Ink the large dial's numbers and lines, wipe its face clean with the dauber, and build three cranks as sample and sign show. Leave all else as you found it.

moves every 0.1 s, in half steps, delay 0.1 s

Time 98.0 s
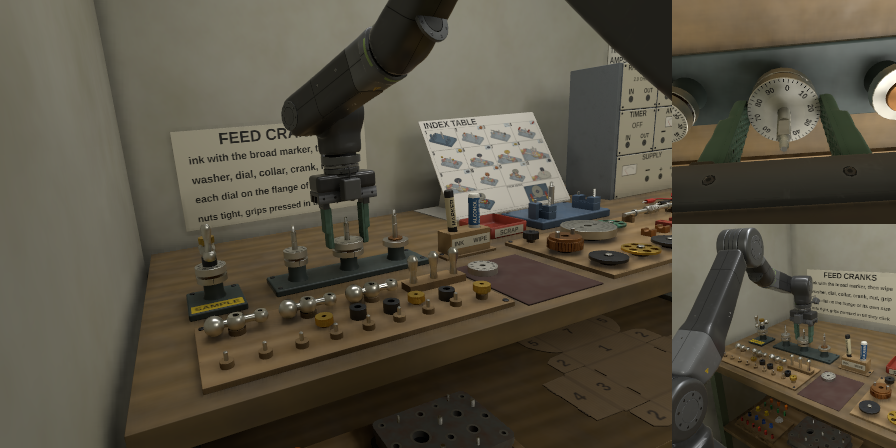C513 R498551436500600500593500537057e538453362

hold
R502496500
R502478500
R502458500
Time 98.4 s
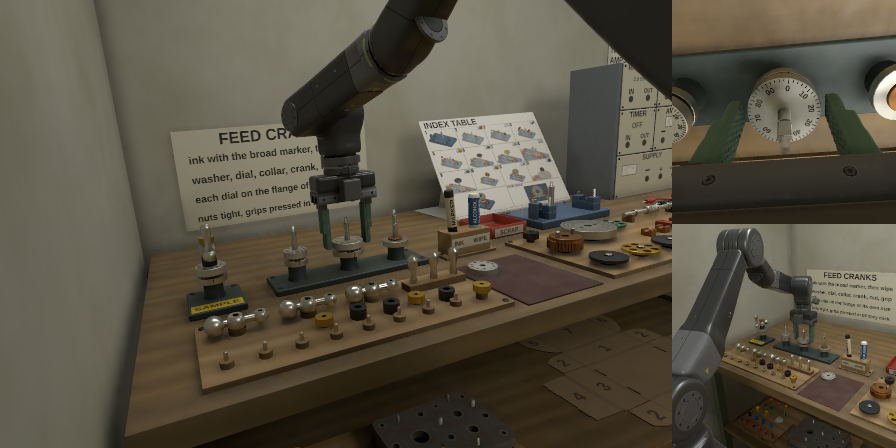C513 R498551436500600500593500537066e537453362

R502438498
R509430496500500500494
R541442491
R576464484
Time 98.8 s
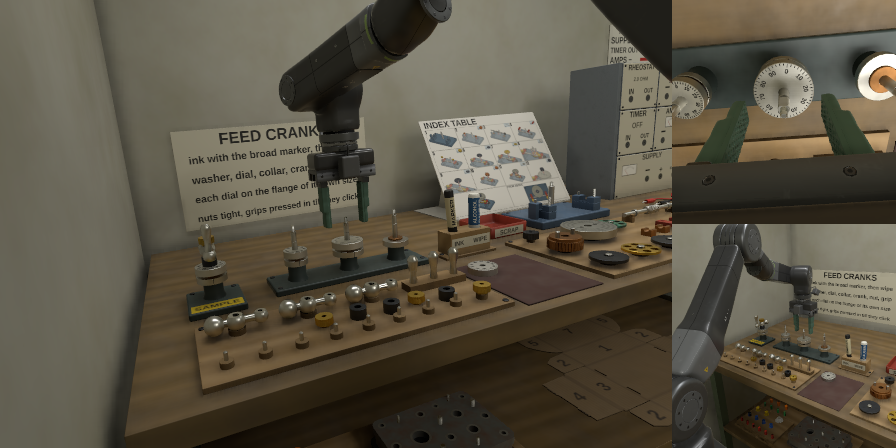C513 R499540436500600500593500537060e540448360

R598484478
R605496475
R607508474
R606518477
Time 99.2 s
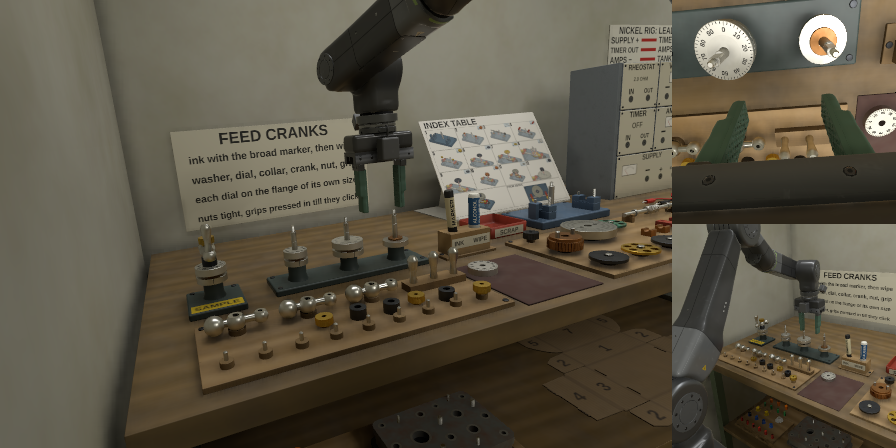C513 R518536432500600500593500537060e551438355

R604528477
R602536477
R597542476
R589546478
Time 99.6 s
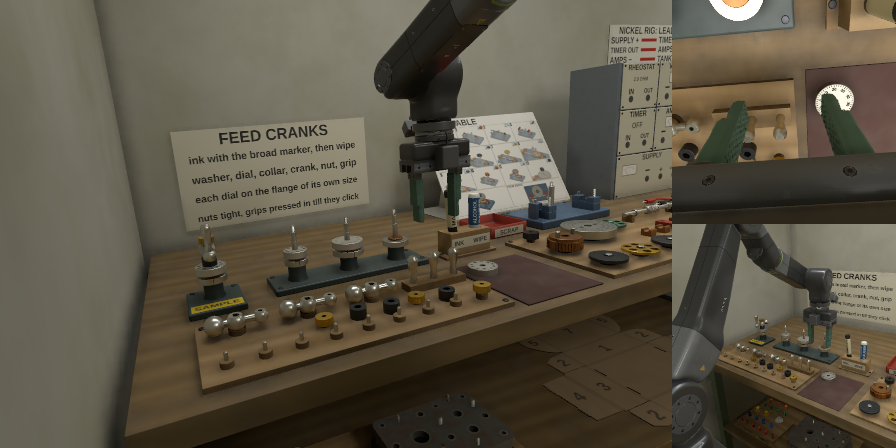C513 R540542427500600500593500537060e561432353

R568548484
R545546490
R521530494
R508508497
